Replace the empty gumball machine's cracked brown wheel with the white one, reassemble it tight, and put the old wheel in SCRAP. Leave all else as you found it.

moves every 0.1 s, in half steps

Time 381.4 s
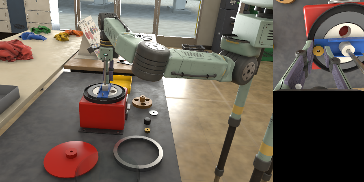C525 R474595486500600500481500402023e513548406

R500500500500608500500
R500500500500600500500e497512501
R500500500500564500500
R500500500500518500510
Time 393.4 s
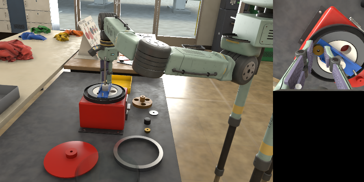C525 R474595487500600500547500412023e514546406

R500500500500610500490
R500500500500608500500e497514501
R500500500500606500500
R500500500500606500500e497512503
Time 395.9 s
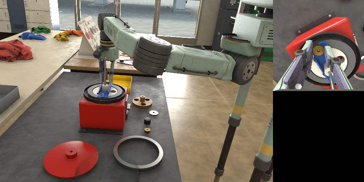C525 R474595487500600500587500452025e514544406

R500500500500544500500e501502496
R500500500500582500500
R500500500500602500500e499514497
R500500500500606500490
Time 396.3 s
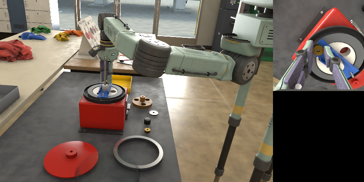C525 R474595487500600500562500422023e514545406

R500500500500606500500e499514497
R500500500500606500500
R500500500500608500500e498512499
R500500500500608500500
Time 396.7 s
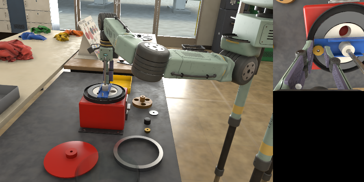C525 R474595486500600500482500402023e513549406

R500498500500608500500e497512501
R500498500500598500500
R500498500500564500500
R502498501500518500510
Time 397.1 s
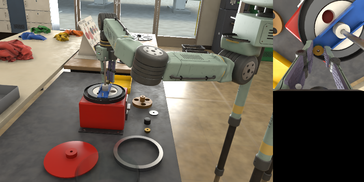C525 R474595486500600500426500433023e513551407

R502498501500462500506e503488499
R500496500500418500500
R498498499500396500500e503484499
R500498500501392498500
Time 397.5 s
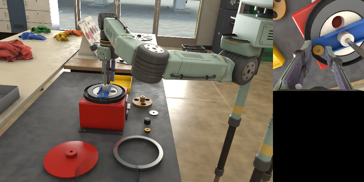C525 R474595487499600500464500407029e513549407

R500500500501394498500e503486499
R500502500500394500500
R500504500500392500500e503486499
R500504500500392500500
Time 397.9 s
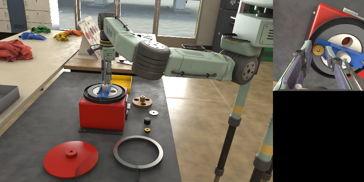C525 R474595487500600500530500404029e513547406

R500502500500394500500e505482498
R500502500500400500471
R500502500500436500500
R500500500
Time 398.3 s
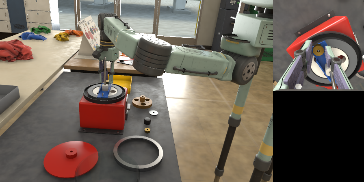C525 R474596487500600500585500447026e514544406

hold
hold
hold
R500500500500544500500e501500498
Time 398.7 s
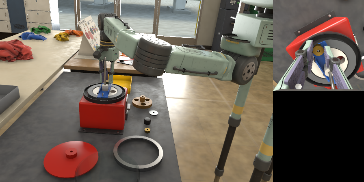C525 R474596487500600500587500451023e514544406

R500500500500586500500
R500500500500604500500
R500500500500608500500e498514499
R500500500500608500500
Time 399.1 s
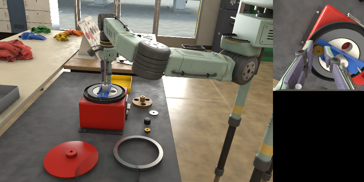C525 R474596486500600500537500407023e514547406

R500500500500606500500e498512499
R500500500500608500500
R500500500500610500500e498512499
R502500501500610500500
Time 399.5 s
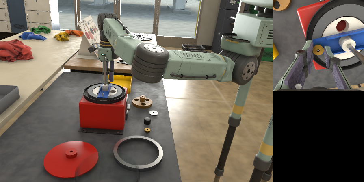C525 R474596487500600500464500407023e513549407

R502500501500604500500e497512501
R500500500500568500500
hold
hold
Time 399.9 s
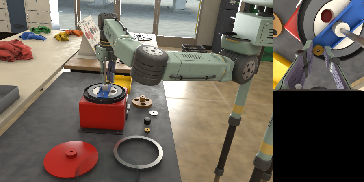C525 R474596487499600500425500434023e513551407

hold
R503500499501502498510
R503498499
R500498500500500500500
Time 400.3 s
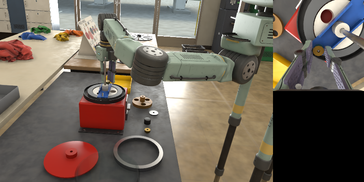C525 R474595486500600500424500435029e513551406

R500496500
R500484500
R501470498500498500507
R510464497500496500500
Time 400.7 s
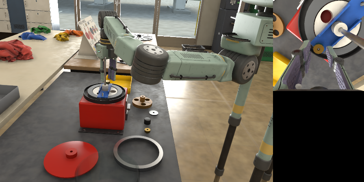C525 R474592486500600500424500435036e513550407

R523468496500490500500e507480494
R543478493500472500500e517470479
R560488489500452500500e527452468
R564498488501434498500e530450467
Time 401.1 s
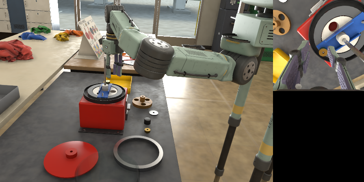C525 R482587485499600500438500422040e516543403

R560502489501424498500e525464473
R550504492501418498500e522474476
R542506492501420498500e520476482
R539508494501416498500
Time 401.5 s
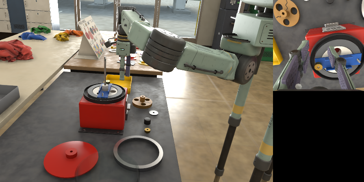C525 R492588483499600500482500402040e521537397

R537510493501416498500e514490486
R534510494500418500500e511494487
R535510492500418500500e516484487
R534510494501418498500e520474488
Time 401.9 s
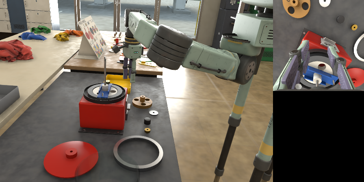C525 R500590482499600500546501411040e524534394

R533512493501418498500e521470491
R533514493501418498500e514488491
R534516494501418498500e509500488
R533516493500418500500e501522487
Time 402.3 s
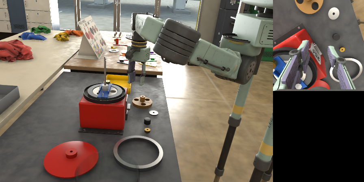C525 R507593480500600500584500446040e528531392

R530516494500420500500e504510491
R530518494500418500500
R529518492500418500500e506508490
R530518488501416498500e508514486
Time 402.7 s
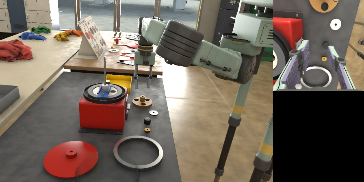C525 R514597479499600500600501510040e529532390

R527518487501420498500e514498486
R525518484500418500500
R524520482500420500500e514510480
R522520476501418498500e516518476
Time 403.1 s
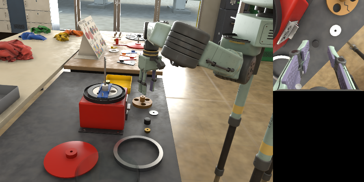C525 R519601475499600500578501562040e532532386

R516520474501416498500e522504476
R513516473500418500500e531482480
R510516469500418500500e533486476
R506516468500418500500e524518471
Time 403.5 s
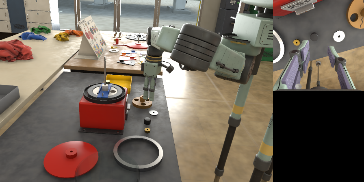C525 R522604470500600500529500596040e538531381

R502514467500420500500e524522471
R500514468500420500500e531502475
R497512464500418500500e538484480
R495512464500418500500e538482480
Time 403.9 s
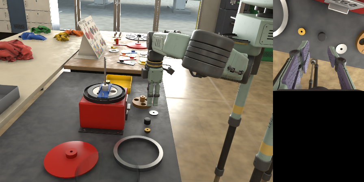C525 R522607463500600500472500596040e544533376

R494516461500418500500e533508474
R495522457500418500500e530532471
R494530455501422498500e535526471
R494542455500430500500
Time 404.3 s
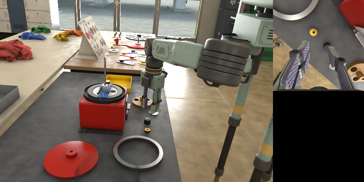C525 R521612454500600500423500564040e551536370

R494552461500444500500
R497552475500466500500
R498540489500484500500
R501522498
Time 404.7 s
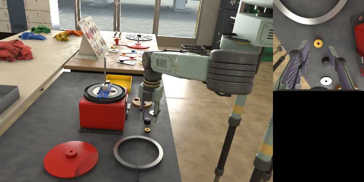C525 R520622448500600501408500540040e554540367

R500508500
hold
hold
R501510503
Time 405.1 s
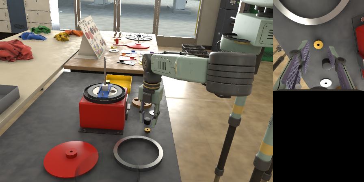C525 R520623448500600500408500540040e554540367

R503520503
R501526503
R499526502
R500526500
